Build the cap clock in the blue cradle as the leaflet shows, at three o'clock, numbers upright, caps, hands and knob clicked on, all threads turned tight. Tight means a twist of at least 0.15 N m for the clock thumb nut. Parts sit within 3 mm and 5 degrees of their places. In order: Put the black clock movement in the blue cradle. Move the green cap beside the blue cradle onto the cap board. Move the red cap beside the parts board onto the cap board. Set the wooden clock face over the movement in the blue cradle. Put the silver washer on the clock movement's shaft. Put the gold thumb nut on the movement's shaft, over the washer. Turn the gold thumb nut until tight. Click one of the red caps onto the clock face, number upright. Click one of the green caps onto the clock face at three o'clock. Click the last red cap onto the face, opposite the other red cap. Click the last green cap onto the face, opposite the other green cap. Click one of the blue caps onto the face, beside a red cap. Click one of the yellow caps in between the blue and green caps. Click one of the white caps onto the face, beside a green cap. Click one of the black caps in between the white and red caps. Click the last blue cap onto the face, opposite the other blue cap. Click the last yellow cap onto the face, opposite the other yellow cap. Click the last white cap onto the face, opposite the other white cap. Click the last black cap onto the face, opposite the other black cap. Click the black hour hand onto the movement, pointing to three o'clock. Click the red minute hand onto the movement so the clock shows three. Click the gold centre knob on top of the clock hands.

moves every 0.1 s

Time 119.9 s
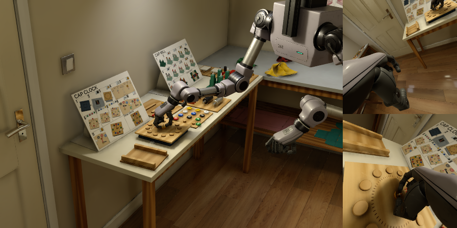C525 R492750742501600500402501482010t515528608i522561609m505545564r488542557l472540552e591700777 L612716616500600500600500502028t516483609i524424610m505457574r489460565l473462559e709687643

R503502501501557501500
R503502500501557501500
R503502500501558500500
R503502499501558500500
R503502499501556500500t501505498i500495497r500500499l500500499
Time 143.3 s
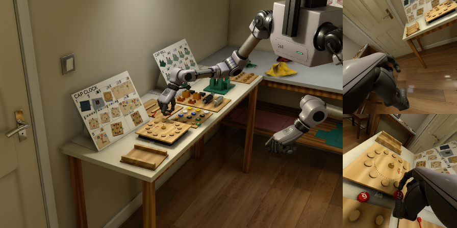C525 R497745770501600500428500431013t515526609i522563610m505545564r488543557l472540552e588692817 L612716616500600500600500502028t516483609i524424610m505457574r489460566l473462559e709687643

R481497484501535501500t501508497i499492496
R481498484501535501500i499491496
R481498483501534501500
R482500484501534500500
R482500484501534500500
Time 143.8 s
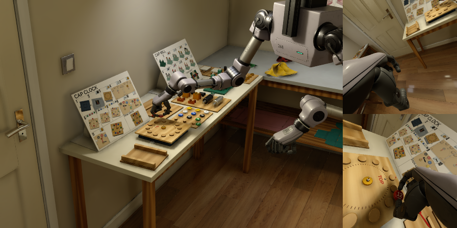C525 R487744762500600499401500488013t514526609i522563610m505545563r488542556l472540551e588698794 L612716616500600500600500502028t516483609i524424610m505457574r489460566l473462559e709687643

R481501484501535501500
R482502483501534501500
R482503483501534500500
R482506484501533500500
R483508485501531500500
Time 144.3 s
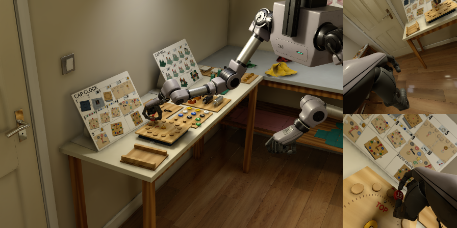C525 R477746754500600499412500548013t514526609i522563610m505545563r488542556l472540551e578693770 L612716616500600500600500502028t516483609i524424610m505457574r489460565l473462559e709687643

R490508490501520500500
R497506496
R501505501
Rt502506498i499493497r500501499
Rt502503499i499495498
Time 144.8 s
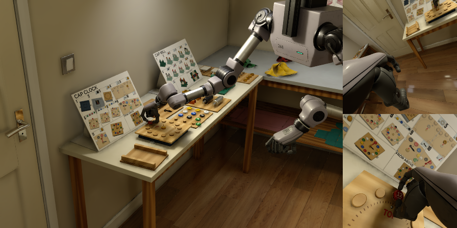C525 R475748752500600500418500558013t514526609i522563610m505545563r488543556l472540551e573688764 L612716616500600500600500502028t516483609i524424610m505457574r489460566l473462559e709687643

Rm500500501r500500501l500500501
R500501500500501499500t502504498r500499502
R499503498500504496500t501504498i500496498m500500502
R498504497499506494500
R498504497499505495500
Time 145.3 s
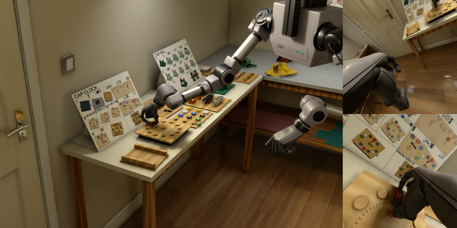C525 R475749752504600499421504562013t516526609i522564610m505545565r488542557l472540552e569684761 L612716616500600500600500502028t516483609i524424610m505457574r489460565l473462559e709687643

R499505500
R500505500
R500506500
R501506500i500495498
R502508500i500494498
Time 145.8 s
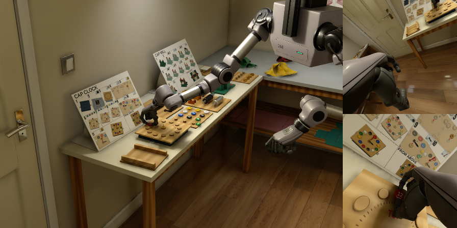C525 R474751751506600499423506563013t515526608i522563609m505545565r488542557l472540552e567682760 L611716616500600500600500502028t516483609i524424610m505457574r489460565l473462559e709687643

R502508501t501506498m500500499r500500499
Ri500493498m500500498l500500499
R501500501t502507498i499493497
Rr500501499
hold
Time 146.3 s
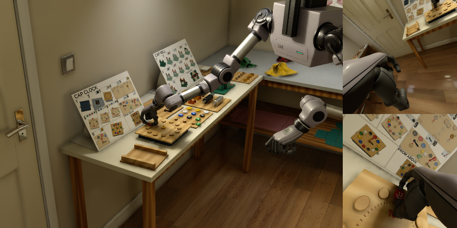C525 R474751751506600499423506563012t515526608i522563609m505545563r488543556l472540551e567682760 L612716616500600500600500502028t516483609i524424610m505457574r489460566l473462559e709687643

hold
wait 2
R501502501500499499500t502508497i499492497
R500503500498497498500
R500504500497497498500
R501506500
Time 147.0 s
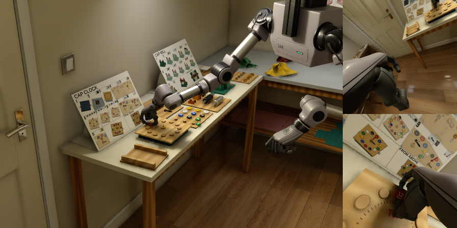C525 R474751751508600497421509561012t514526608i522562609m505545563r488543556l472540551e566682760 L611716616500600500600500501028t516483609i524424610m505457574r489460565l473462559e709687643

R501509501
R502511501
R500500500t503506499
R501500501t503503500i500496499m500500501r500499501l500500501
Rm500500502r500499502l500499502
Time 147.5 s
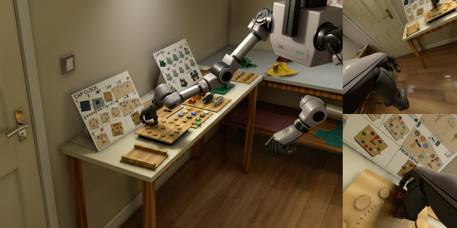C525 R474751751509600496421509561012t514526609i522562609m505545563r488543556l472540551e566682760 L611716616500600500600500502028t516483609i524424610m505457574r489460565l473462559e709687643

hold
Rt502504498i500495498m500500502r500499502
hold
hold
R501501501498498499500
R500501500495496498500t501506498i499494498
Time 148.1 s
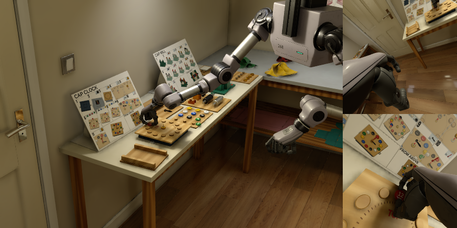C525 R474751751509599495420510560012t514526608i522562609m505545566r488541559l473539553e566682761 L611716616500600500600500502028t516483609i524424610m505457574r489460565l473462559e709687643

R500503500496496499500
R500505500t501507497i499493497m500500498r500501499l500501499
R501507500
R501509501
R501511501t503503499i500496499
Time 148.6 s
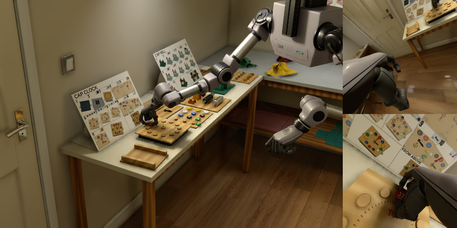C525 R474751750510599492418513556012t513526608i522562608m505545564r488542558l472540552e566682762 L612716616500600500600500502028t516483609i524424610m505457574r489460565l473462559e709687643

R500500500i500497500m500500502r500499501l500499501
R501500501
Rm500499503r500499502l500499502
Rt501504498i499495498
hold
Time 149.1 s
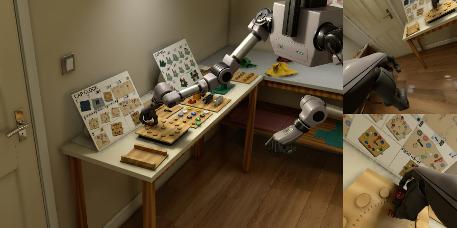C525 R474751751511599492418513556012t514526608i522562609m505544567r488541560l473539554e567683762 L612716616500600500600500502028t516483609i524424610m505457574r489460565l473462559e709687643

Rt501505498i499494498m500500499r500501499l500500499
R501501500500500500500
R501501500497498500500t501507497i499493497m500501498r500501498l500501498
R500502500495496500500
R500504500496496500500t502507497i500492496m500501498r500500498
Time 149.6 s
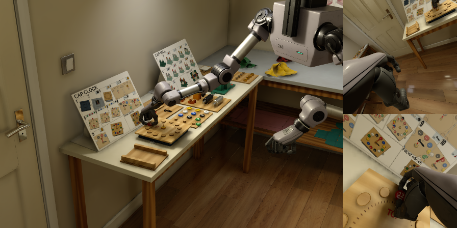C525 R474751750511599488416516553012t513526608i522562608m505545565r488542558l472540552e567684764 L612716616500600500600500502028t516483609i524424610m505457574r489460565l473462559e709687643

R501506500
R501508501
R501510501
R502512501t503507498i499494499m500500499r500501499l500501499
R500500500t503504499i500497500m500499500r500500501
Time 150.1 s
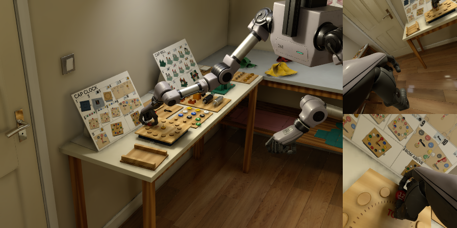C525 R474752750511599487416516552013t513525608i522561607m505545564r488543556l472540552e567684764 L612716616500600500600500501028t516483609i524424610m505457574r489460565l473462559e709687643

R501500500m500499502r500499502l500499501
hold
hold
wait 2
R500500500
hold
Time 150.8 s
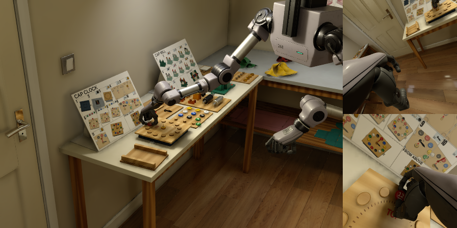C525 R474751750511599487416516552012t514526609i522562609m505544566r488542558l473539553e567684765 L612716616500600500600500501028t516483609i524424610m505457574r489460565l473462559e709687643

Rt501504498i499495498m500500501r500500501l500500501
hold
R500500500t501505498i499493498m500500499r500501500
Rt501506497i499493497r500501499l500500499
hold
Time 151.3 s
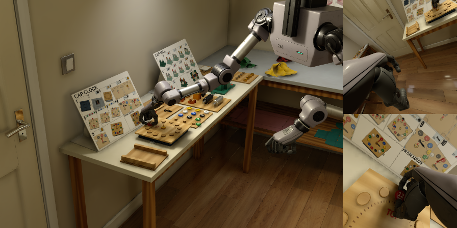C525 R474751750511599487416516552012t514526609i522562609m505544565r488542558l473539553e568684765 L612716616500600500600500502028t516483609i524424610m505457574r489460565l473462559e709687643

Rt502508497i500492497m500501498r500500498l500501498
hold
Rt501504499i500496499m500500499r500500499
R501502500t500500499i500500499m500499501r500500501l500499501
Rt500499500i500501500
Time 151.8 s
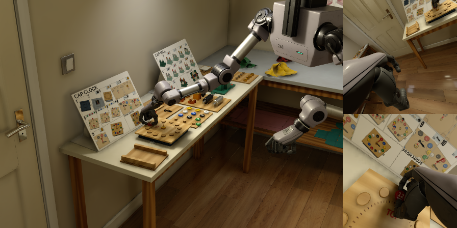C525 R474751750511599487416516552012t513526609i522561609m505545564r488542557l472540551e568684765 L612716616500600500600500502028t516483609i524424610m505457574r489460566l473462559e709687643

Ri500501500
Rt500498500i500501500
Rt500498500i500501500
Rt500494501i501505500m500500501r500500501
Rt501494500i501509500m500500505r500499504l500499503
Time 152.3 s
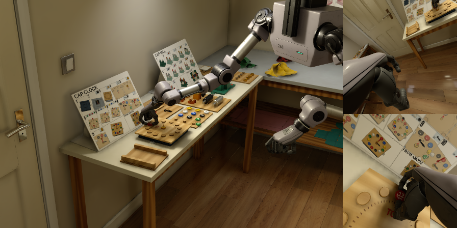C525 R474751750511599487416516552016t513523609i522564608m505544565r488542558l473539553e568684765 L612716616500600500600500502028t516483609i524424610m505457574r489460565l473462559e709687643

Rt502497500i501510501m500500506r500499505l500499505
Rt502501500i501509502m500500506r500499505l500499505
Rt501503500i501507502m500500505r500499504l500500504
Rr500499503
Ri500504502
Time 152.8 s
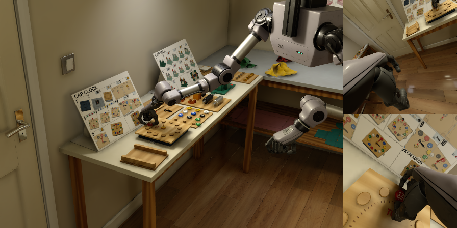C525 R474751750511599487416516552022t515522609i523573608m505544573r489540565l473538559e568684765 L612716616500600500600500502028t516483609i524424610m505457574r489460565l473462559e709687643

Rm500500501
R501500501501501501500i500502503
R502499501505502504500
R502498502508502506500i500501502
R503497502508502506500i500500501
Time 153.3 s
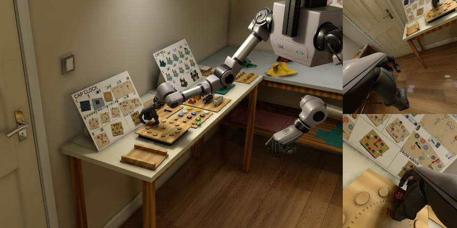C525 R474750751504600495416506555022t515522609i523575611m505544574r489540566l473538559e570686764 L612716616500600500600500502028t516483609i524424610m505457574r489460565l473462559e709687643

R502497501506502505500i500498499
R500498500503501503500i500497499
hold
Ri500498499
hold
R501499500
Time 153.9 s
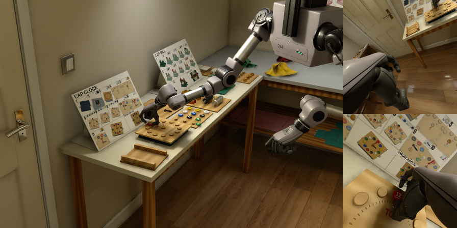C525 R475750752501600499417501556020t515522609i523571610m505544574r489540566l473538559e572687763 L612716616500600500600500502028t516483609i524424610m505457574r489460565l473462559e709687643

R501497500
R501497501501500500500t500502500i500496500
Rt500506500i499493500
Rt500509500i499490500
Rt500510500i500495500
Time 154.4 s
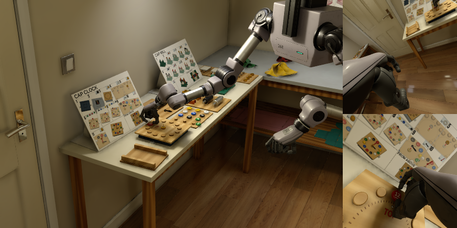C525 R475749752500600500417501556012t515527609i522565610m505544574r489540566l473538559e572687763 L612716616500600500600500502028t516483609i524424610m505457574r489460565l473462559e709687643

Ri499495500
Rt500495499i500498499
Rt501500497i500492496m500500498r500500498l500500499
Rt500497500i500498500m500500501r500500501l500500501
Rt500502500m500500501r500500501
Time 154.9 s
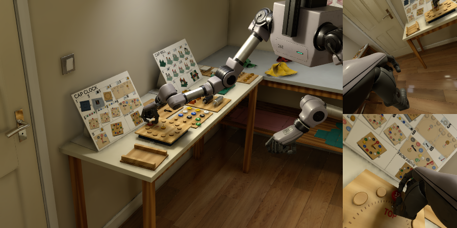C525 R475749752500600500417501556005t516530607i522557607m505544573r489540565l473538559e572687763 L612716616500600500600500502028t516483609i524424610m505457574r489460565l473462559e709687643

Rt499503501m500500501
Rt501506498i500496498m500500499r500500499l500500499
Rt500501500i500501500m500500499r500499500l500499500
Rt500501501r500499500
Rm500500501r500500501
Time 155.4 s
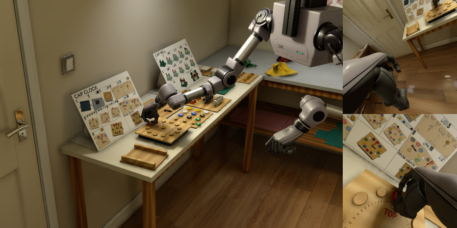C525 R475749752500600500417501556002t516534608i522558609m505544574r489540566l473537560e572687763 L612716616500600500600500502028t516483609i524424610m505457574r489460565l473462559e709687643

hold
hold
hold
R500502500
R500504500
R500505500
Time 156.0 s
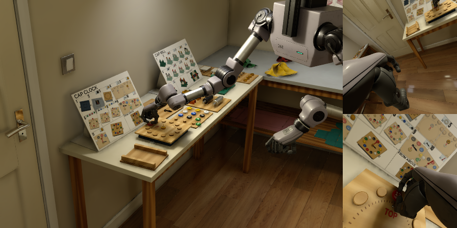C525 R475749752500600500417501556002t515534608i522559609m505544575r489540567l473537560e572687763 L612716616500600500600500502028t516483609i524424610m505457574r489460566l473462559e709687643

R501506500
R501508500
R501510500
R502511500i500500501
R501500500500500500500t501502501i500500501m500500499r500500499l500501499
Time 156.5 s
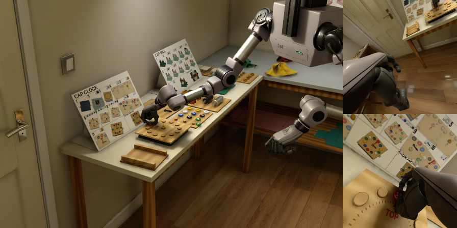C525 R474750752500600499417500556003t514533607i522558608m505544575r489540567l473537560e572687763 L611716616500600500600500501028t516483609i524424610m505457574r489460565l473462559e709687643

Rt502505500i500498500m500500497r500500497l500500498
R501501500t502506498i500495498l500500497
Rt501505498m500500497r500500497
Rm500500497r500500497l500500497
Rt500502500m500500497r500500497
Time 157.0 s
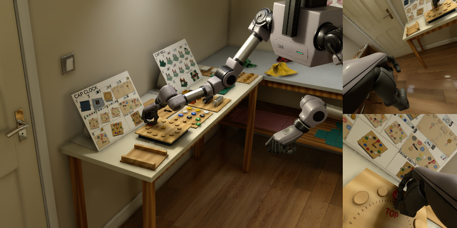C525 R475750752500600499417500556000t516540606i522554607m505544571r489540562l473537557e572687763 L612716616500600500600500502028t516483609i524424610m505457574r489460566l473462559e709687643

R501498500t499495503i500505503m500500504r500500504l500500503
R509490502500495499500t499492503i501507503
R520483505500490499500t499496502i500504502r500500504
R536485510500482500500t500495500i500504500
R550490512500475500500t500499500i500501500
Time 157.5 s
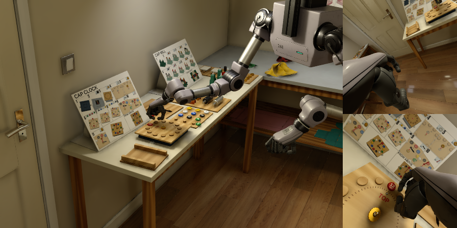C525 R486744754500600500408500539004t515533608i522560609m505544574r489540566l473537559e583695771 L611716616500600500600500501028t516483609i524424610m505457574r489460565l473462559e709687643

R557496514500472500500t500496500i500504500
R558498514500470500500t500499500i500501500
R556501514500470499500t500496500i500503500
R557503514499470499500t500493501i500506500
R557505514499471499500t500491501i501509500
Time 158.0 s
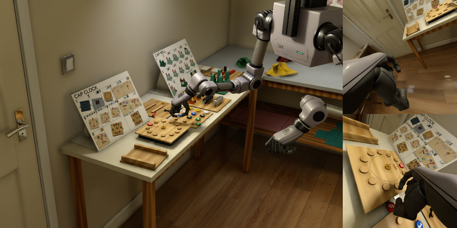C525 R513744761500600500400500491010t515529608i522564610m505544574r489540566l473537559e612704795 L612716616500600500600500501028t516483609i524424610m505457574r489460566l473462559e709687643

R557508514499471500500t500491502i501508500
R553516512499473500500t500495500
R546523511499476499500t500498499
R530520507499484499500
R512512503
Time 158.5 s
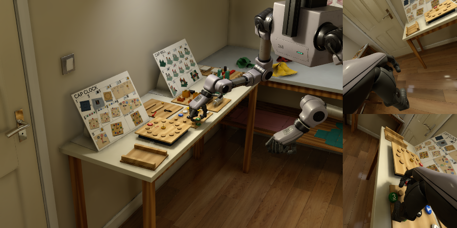C525 R538752767500600500414500449022t515521608i523572610m505544574r489540566l473537559e630699817 L612716616500600500600500502028t516483609i524424610m505457574r489460565l473462559e709687643

hold
hold
hold
hold
R499505500
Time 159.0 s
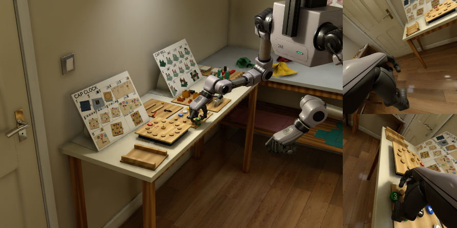C525 R538753767500600499414500449022t515521608i523572610m505544574r489540566l473537559e631699817 L612716616500600500600500502028t516483609i524424610m505457574r489460565l473462559e709687643

R500509500
R500510500501500500500
R500509500t500502500i500498500
R499506500t500505500i499495500
R500503500t500505500
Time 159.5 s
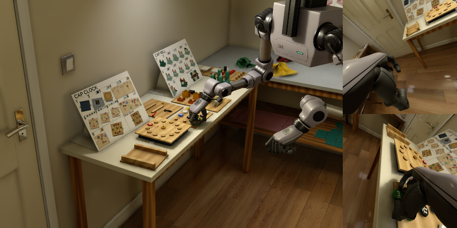C525 R538757767500600500414501449019t515523608i523570610m505544574r489540566l473537559e631699815 L612716616500600500600500502028t516483609i524424610m505457574r489460566l473462559e709687643

Ri499495500
Ri499495500
Rt500501500i500495500
Rt500501500i500495500
Rt500500499i500498499
Rt501503499i500497498m500500498r500500498l500501498
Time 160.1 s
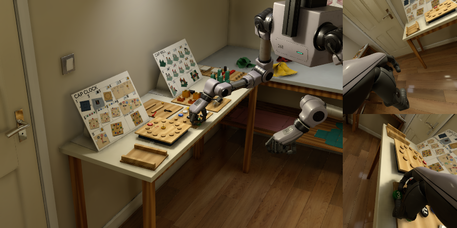C525 R538757767500600500414500449013t515525609i522563610m505544574r489540566l473537559e631699815 L612716616500600500600500502028t516483609i524424610m505457574r489460565l473462559e709687643

Rt501503498m500500497r500500497l500500498
Rt501506498i500495498m500500497r500500497l500500497
Rt500506498i499494498m500500497r500500497
Rt500507498i499493497m500500497r500500497l500500498
Ri499492497m500500497r500500497l500500498
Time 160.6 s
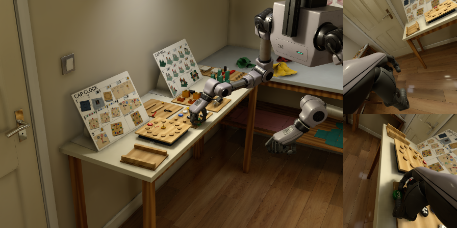C525 R538757767500600500414500449013t515526609i522564610m505544570r489540561l473538556e631699815 L612716616500600500600500502028t516483609i524424610m505457574r489460565l473462559e709687643

Rt501508497m500500497r500501497l500500498
Rt501509497i499491496m500500497l500500498
hold
Rm500500497r500501498l500501498
hold
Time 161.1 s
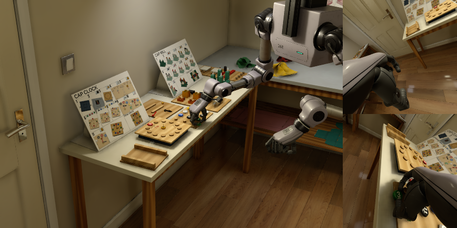C525 R538757767500600500414500449013t515526609i522563610m505544565r488541558l473538553e631699815 L612716616500600500600500502028t516483609i524424610m505457574r489460565l473462559e709687643

R500500500
R499497500m500501498r500501499l500501499
R496485499500505500500
R491474498500512500500
R483474496500522500500
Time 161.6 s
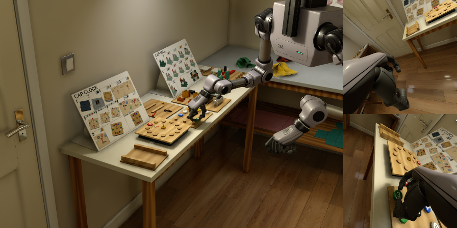C525 R535750767500600500408500460013t515526609i522563610m505545563r488543556l472539552e630700814 L612716616500600500600500502028t516483609i524424610m505457574r489460565l473462559e709687643

R477482495500530500500t502509496l500501499
R475488494500533500500
R474491494501534500500
R474494494501535500500
R473496494501536500500
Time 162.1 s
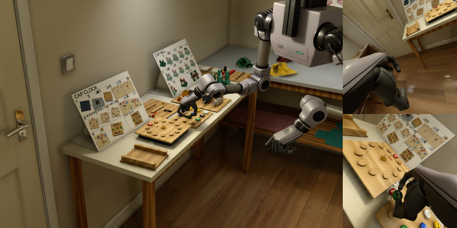C525 R522745764501600499402501521013t515526609i522563610m505545563r488543556l472540551e622705793 L612716616500600500600500502028t516483609i524424610m505457574r489460565l473462559e709687643

R474497494501535500500
R474498494501534500500
R474500494501535500500
R473502494501536500500
R474505494501535500500
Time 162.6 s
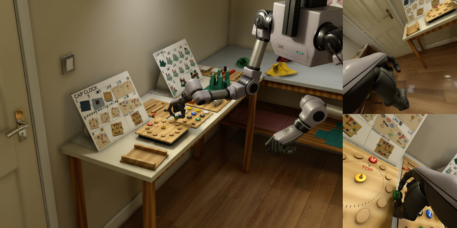C525 R508745761500600499434501575013t515526609i522563610m505545563r488543556l472540551e603703774 L612716616500600500600500502028t516483609i524424610m505457574r489460565l473462559e709687643

R476508494501532500500
R485508496501520500500
R494506499501508500500
R501504501
hold
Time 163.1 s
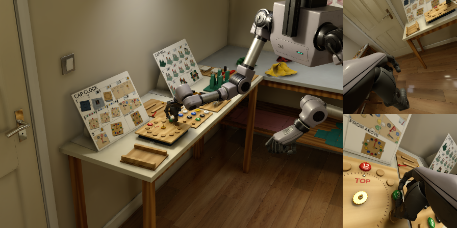C525 R503748759500600500455500589013t515526609i522563610m505545563r488543556l472540551e591698766 L612716616500600500600500502028t516483609i524424610m505457574r489460565l473462559e709687643

hold
hold
R500501500500499500500
R499503500
R499504501499498500500
R499504501
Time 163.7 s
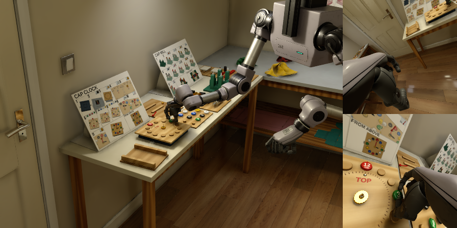C525 R503749759500600500453501588013t515526609i522563610m505545563r488543556l472540551e591698767 L612716616500600500600500502028t516483609i524424610m505457574r489460565l473462559e709687643

R500505501
R500506500
R500506500
R500507500
R501509500
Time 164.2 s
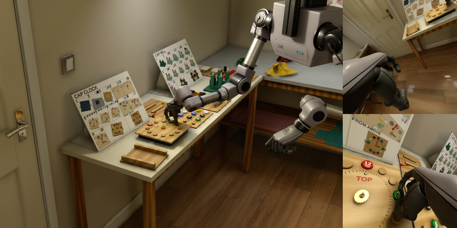C525 R503750759500600499453501588013t515526608i522563610m505545563r488543556l472540551e591698767 L612716616500600500600500501028t516483609i524424610m505457574r489460565l473462559e709687643

R500500500500500500500
R500499500
hold
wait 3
R500500500t501508497i499492496
R500500500500500499500t501503499i500497499
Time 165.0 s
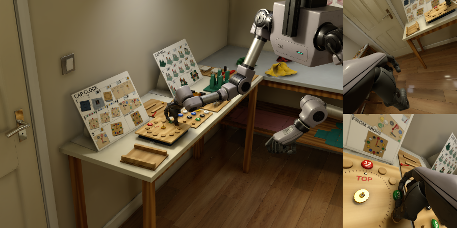C525 R503750759500600499453501588013t515526609i522563610m505545563r488543556l472540551e591699767 L612716616500600500600500502028t516483609i524424610m505457574r489460565l473462559e709687643

Rt500499500i500501500
hold
Rt500499500
Rt500498500i500502500
Rt500497500i500503500
Rt501495500i501507500m500499504r500499503l500499503
Rt501498500m500499506r500499505l500499504
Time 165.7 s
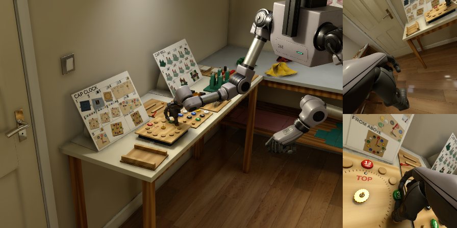C525 R503750759501600499453501588021t515521609i523569610m505544565r488542558l472539552e591698767 L612716616500600500600500502028t516483609i524424610m505457574r489460565l473462559e709687643

Rm500500506r500499505l500499505
Ri500501500m500500506r500499505l500499505
Rm500500505r500499505l500499504
Rm500499504r500499504l500499503
hold
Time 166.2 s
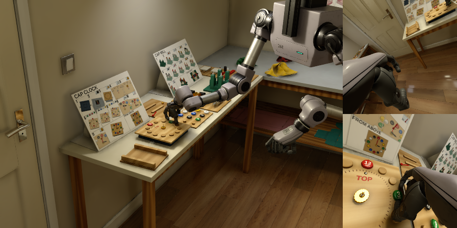C525 R503750759501600499453501588021t515521609i523571610m505543574r489540566l473538559e591698767 L612716616500600500600500502028t516483609i524424610m505457574r489460565l473462559e709687643

Rm500500501
hold
R501499500
R503493501500498500500
R507486503500494501500
R516490507499486501500
R525498510498479502500
